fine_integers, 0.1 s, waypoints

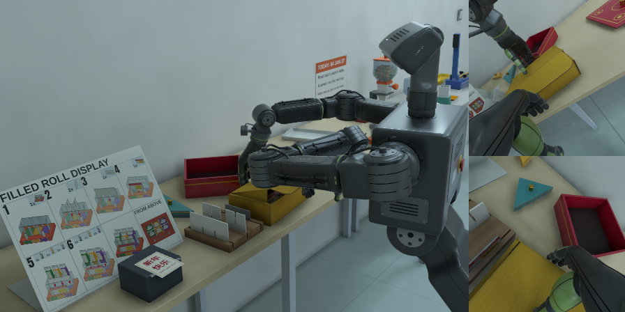R 555 -130 94, -40 13 -91, 91 -5 -41, 96, tips 15 -12 123, 21 105 124, 4 106 125, -12 107 122, -28 103 103. L 312 -120 95, -2 -1 -100, -99 10 2, 70, tips 15 -4 124, 21 -89 126, 4 -90 125, -12 -90 121, -27 -92 108. Base. Camera -206 1211 740, 50 -80 -34, -86 -52 -5
55525,-12978,9373,-20207,-18667,2917,9600,1493,-1248,12290,2123,10548,12429,383,10602,12513,-1239,10657,12164,-2765,10329,10281,31154,-12008,9534,20887,-23131,-117,7049,1520,-401,12437,2078,-8923,12551,412,-8975,12544,-1231,-8979,12141,-2749,-9175,10829,0,0,0

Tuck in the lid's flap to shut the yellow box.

55546,-12963,9412,-20209,-18670,2913,9600,1457,-1228,12294,2130,10541,12432,388,10660,12552,-1235,10555,12176,-2814,10391,10208,31916,-12158,9477,20820,-23206,-99,7088,1524,-388,12436,2072,-8903,12552,408,-8989,12534,-1228,-8995,12142,-2756,-9250,10841,2,46,-3
